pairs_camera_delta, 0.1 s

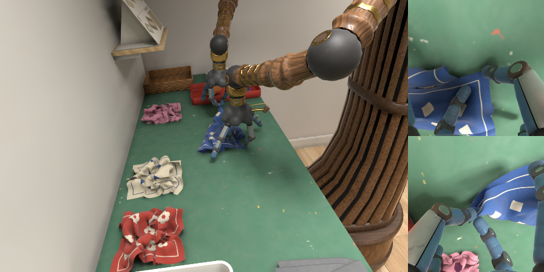R 76 -153 1316, 4 85 52, -72 39 -58, 0, tips 0 -12 176, 116 0 177, 0 7 173, -116 0 177. L 143 26 1121, 10 84 53, 69 33 -65, 35, tips 0 28 179, 146 0 157, 0 -27 179, -146 0 158. Base. Camera 644, -10 -84 -52

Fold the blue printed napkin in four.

R: position x=+0 y=+0 z=+0 rotation rx=+0.1 ry=+0.0 rz=+0.0 thumb thumb_x=+0 thumb_y=+12 thumb_z=-9 index index_x=+0 index_y=+0 index_z=+0 middle middle_x=+0 middle_y=-16 middle_z=-11 ring ring_x=+0 ring_y=+0 ring_z=+0 | L: position x=+1 y=+5 z=+3 rotation rx=-0.2 ry=+0.3 rz=-0.2 grip=-4 thumb thumb_x=+0 thumb_y=-4 thumb_z=+0 index index_x=+0 index_y=+0 index_z=+0 middle middle_x=+0 middle_y=+5 middle_z=+0 ring ring_x=-1 ring_y=+0 ring_z=-1 | base forward=+0 left=+0 turn_left=+0.0
